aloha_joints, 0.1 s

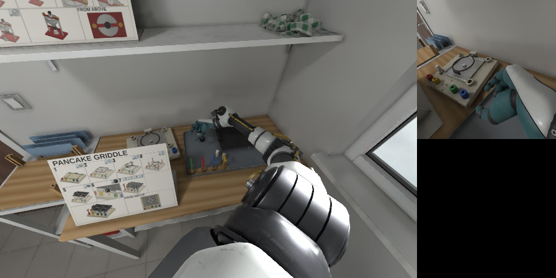R joints 8 55 77 102 -51 1, 487 -451 979, 18 73 -66, 97 -23 2, 21, tips 15 22 124, 15 72 125, 6 44 74, -10 40 66, -21 39 60. Torso joints 452. Base. Head -49 46. Camera 42 -67 1556, 46 -52 -72, -75 -66 0
[0.132, 0.963, 1.340, 1.785, -0.884, 0.017, 0.21, 0.015, 0.022, 0.124, 0.015, 0.072, 0.125, 0.006, 0.044, 0.074, -0.010, 0.040, 0.066, -0.021, 0.039, 0.060, 0.452, 0.000, 0.000, 0.000, -0.850, 0.800]

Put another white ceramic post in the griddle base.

[0.136, 0.960, 1.337, 1.781, -0.887, 0.017, 0.21, 0.015, 0.022, 0.124, 0.015, 0.071, 0.125, 0.006, 0.043, 0.074, -0.010, 0.040, 0.066, -0.021, 0.039, 0.060, 0.452, -0.012, 0.008, -0.082, -0.849, 0.800]
